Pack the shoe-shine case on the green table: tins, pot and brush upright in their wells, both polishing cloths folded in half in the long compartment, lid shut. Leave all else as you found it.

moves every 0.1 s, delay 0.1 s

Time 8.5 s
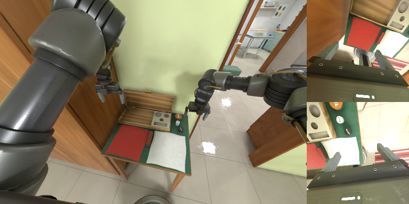C543 R568641359500600500599500488110e602550313 L441608363500600500599500488110e471511314

hold
B500500498
B499500491
B499500481
B498500472
R502500499 L503499500 B498500464
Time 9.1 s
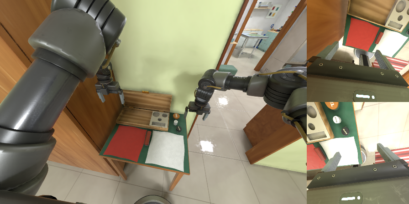C543 R568641359500600500599500488110e601550314 L441608363500600500599500488110e470511313

R502500499 B497500455
R502500499 B497500447
B496500440
L501499499 B496500434
B495500429
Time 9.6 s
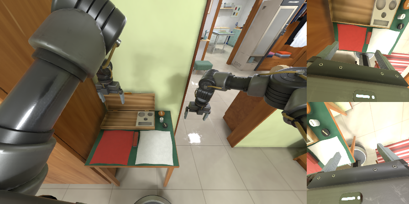C543 R568641359500600500599500488110e600550315 L441608363500600500599500488110e469511313

R501499499 B495500424
B495500421
L500500500 B495500417
R500500499 B495500417
B494500416
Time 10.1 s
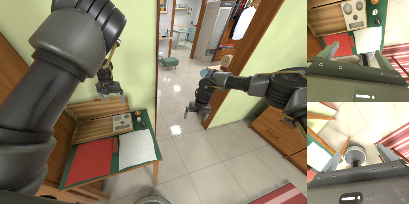C543 R568641359500600500599500488110e599550316 L441608363500600500599500488110e468511313

B494500417
B495500418
B495500420
B495500425
B495500430
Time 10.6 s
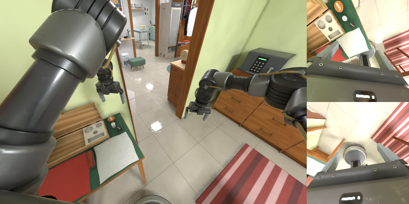C543 R568641359500600500599500488110e599550316 L441608363500600500599500488110e468511313

B496500434
B496500442
L499500499 B497500449
R498500500 B497500456
L498500500 B497500465
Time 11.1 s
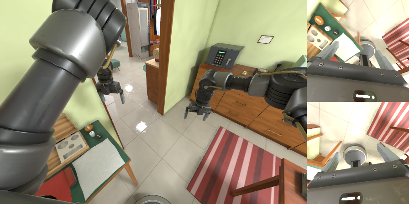C543 R568641359500600500599500488110e600550315 L441608363500600500599500488110e469511313

B498500474
R498499500 L498500499 B499500483
R498499501 L498500499 B500500492
B507500499
B520500501
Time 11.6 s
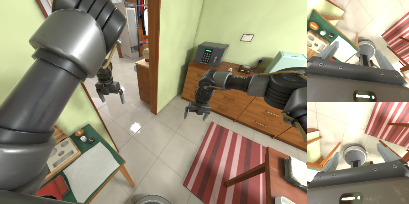C543 R568641359500600500599500488110e602550313 L441608363500600500599500488110e471511314

B534500502
B543500503
B544500503
B537500502
B524500502
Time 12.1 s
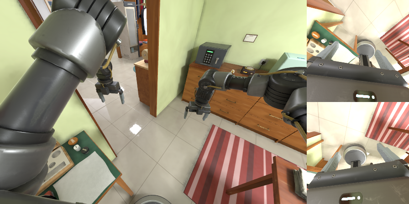C543 R568641358500600500599500488110e601550309 L441609362500600500599500488110e470511310

hold
hold
hold
hold
L500500499
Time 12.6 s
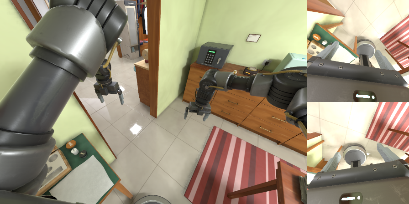C543 R567640357500600500599500488110e603549311 L440608361500600500599500488110e472509311

hold
hold
hold
hold
hold
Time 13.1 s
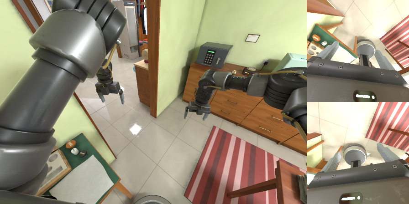C543 R568641358500600499599500488110e602550311 L441609362500600499599500488110e471511312

hold
L499501502
L497502511502498500500
L491500522506495500500e497505505
L484495535512491500500e495510509
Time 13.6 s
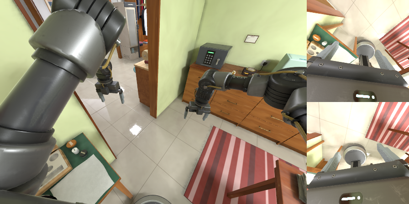C543 R568641359500600500599500488110e602550312 L440608364500600502599500490110e470511313

L476491548518488500500e493514512
L470486562524485499500e490518515
L465482574527484498500e488522517
L464475580530484497500e486526519
L466469581532486495500e485530520
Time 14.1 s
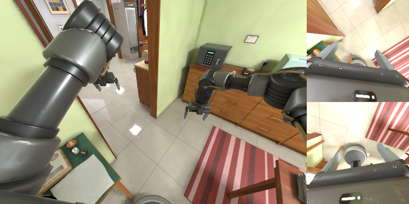C543 R568641359500600500599500488110e602550313 L426602393497594535599499513110e466518320

L473463577533490492500e484533520
L484462570531495489500e483536519
L498465562527500486500e482538517
L513474553522505484500e482540516
L527486541516509483500e484540514
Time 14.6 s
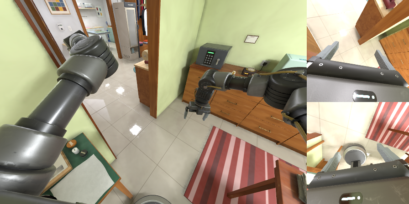C543 R568641359500600500599500488110e602550313 L418586427504567574595474518110e457534330

L536499527509512482500e485538511
L542511514502514482500e485537509
L544520503496514482500e486535507
L541527494492513484500e488531506
L535529490490511486500e489526503
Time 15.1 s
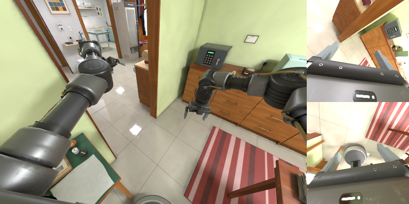C543 R568641359500600500599500488110e602550313 L435589436537557574585447499110e449552335

L529527488490509488500e491521502
L521522489492507491500e493516501
L512513492495505495500e495510501
L505506495e496503500
L501501498e499501500
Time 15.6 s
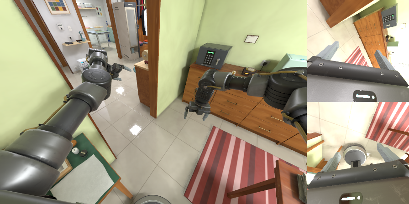C543 R568641359500600500599500488110e602550313 L446599432553558561575434497110e445561335

hold
hold
hold
hold
L498499501501500502500
L494496504503501506500
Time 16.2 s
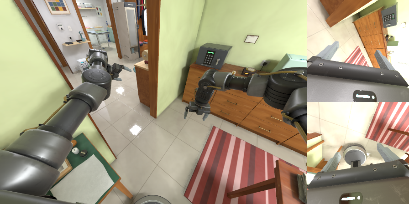C543 R568641359500600500599500488110e602550313 L446600431554559560575434496110e445561336

L490494508505503511500e498501500
L487491511507504515500e498501500
R500500500 L485489513509506519500e499503500
L485484516511508523500e499502500
L488483517512511527500e499503500
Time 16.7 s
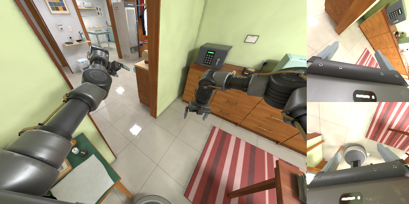C543 R568641359500600500599500488110e602550313 L441596436544564563588454485110e444561336

L492482516512513530500e501505500
L497483516512515532500e502507500
L503485515511517533500e502507500
L509489513509518534500e503506500
L514495510507519534500e504508500
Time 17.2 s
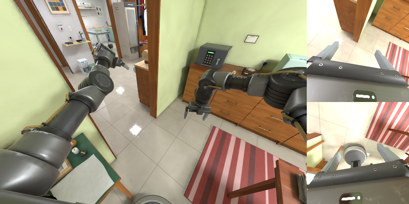C543 R568641359500600500599500488110e602550313 L439588444525570567590508458110e444563336

L517501507505520532500e504510500
L519508504502520530500e502510499
L518512501501519528500e502510500
L516516499499517526500e501509499
L513517498498515522500e500506499
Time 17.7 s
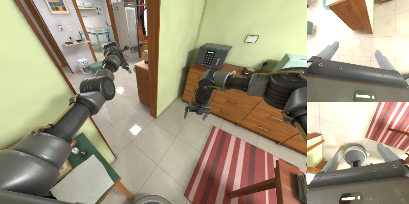C543 R568641359500600500599500488110e602550313 L446589446510575565560548436110e445566335

L510516497498512518500e500505501
L507514497498509513500e501505499
L505510497499507509500
L502505498499504505500
hold
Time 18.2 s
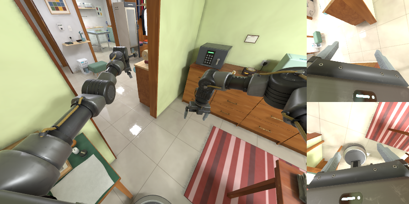C543 R568640359500600500599500488110e602550313 L451597445499578562530559425110e445569335

hold
hold
hold
L500497501501500500500
L499489504503500502500
L497477507507501504500e492498501
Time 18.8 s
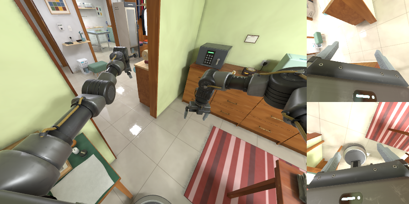C543 R568640359500600500599500488110e602550313 L451596445499578562529560425110e445569335

L497465509511503506500e487501501
L500459508514505509500e482504501
L506457505515508511500e481503501
L514460499514510513500e478503500
L521470491512512514500e477503500
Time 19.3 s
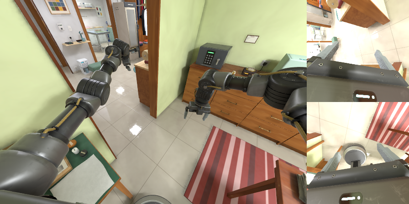C543 R568641359500600500599500488110e602550313 L452579449494564577514577437110e440569336

L526484483509514516500e477504499
L526503475505515517500e475504498
L523518470501515518500e476505498
L515532467497513517500e476503498
L507539467495511516500e480502496
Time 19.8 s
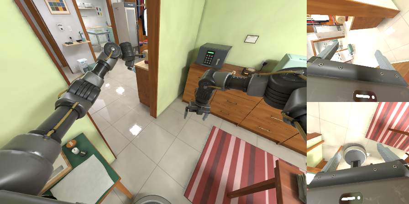C543 R568641359500600500599500488110e602550313 L463577439496554584478582447110e428572335

L500539469493508515500e483501498
L496535473493506513500e487503499
L496525480495504509500e491501499
L497515489e494501499
L498505496498501502500
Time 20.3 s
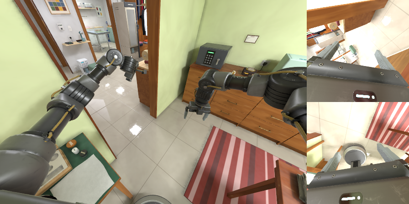C543 R568640359500600500599500488110e602550313 L463593426493559580456570444110e420573334

hold
hold
hold
L501499500
L506495499501501498500
L515486498502504497500e499491502
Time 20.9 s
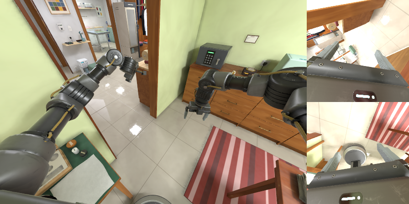C543 R568641359500600500599500488110e602550313 L463594425493561579455569444110e420573334

L528475495504507494500e500481501
L541464490504510492500e502471503
L552459481504514491500e501465502
L558456472502517491500e501456500
L559459462499518491500e501449498
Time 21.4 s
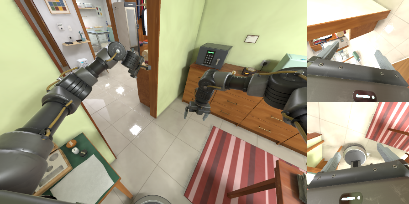C543 R568640359500600500599500488110e602550313 L478581422510556582455576454110e420563334

L555466452494518492500e500445494
L547477442490518495500e498441490
L534490435485515499500e499439486
L517501431480511503500e497438481
L498510430477506507500e497439477
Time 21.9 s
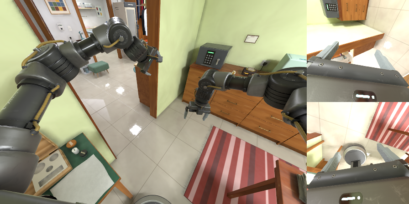C543 R568641359500600500599500488110e602550313 L503568399537561570451577459110e420537331

L479516433475500510500e495442473
L464518437475494512500e495447471
L454516441475490513500e495451469
L449514446477487513500e495457469
L449510452480485512500e496464471
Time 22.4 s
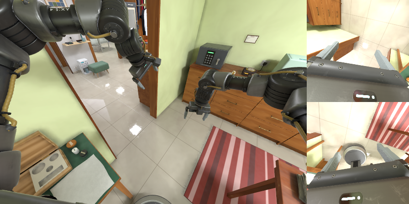C543 R568641359500600500599500488110e602550313 L493574367525587542444548433110e418510318

L453506459483484511500e497471475
L462503468487486509500e498478480
L472501477490490507500e500484486
L484501486494494504500e501491492
L494500494
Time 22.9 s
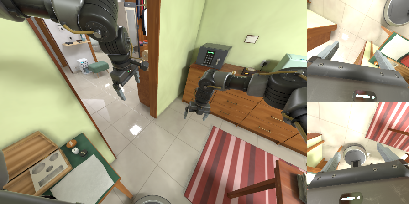C543 R568641359500600500599500488110e602550313 L473577349503598521457521412110e415497307

hold
L500500500
hold
hold
B501500502
B501500508
